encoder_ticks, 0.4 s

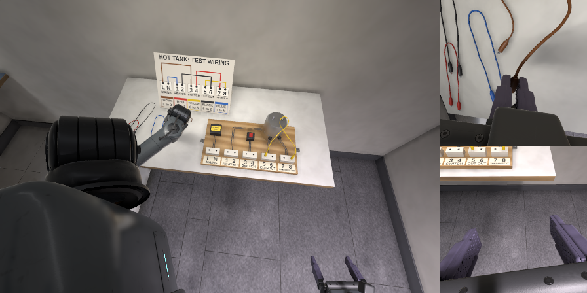R joints 35 48 -60 100 -35 -7 -143, 494 -102 1062, 33 68 -65, 94 -32 14, 94. L joints -30 11 35 104 23 -87 -13, 129 618 965, -25 37 -89, 56 -70 -45, 10. Torso joints 656. Base. Head 71 63. Camera 180 60 1769, 15 43 -89, 95 -33 0
2441,2599,1361,3189,1644,1973,421,94,1706,2175,2446,3233,2308,1062,1903,10,656,0,0,2048,2855,2764

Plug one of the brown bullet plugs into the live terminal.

2440,2599,1361,3190,1645,1972,421,94,1608,2107,2314,3373,2444,1324,1952,0,656,0,0,2048,2854,2764
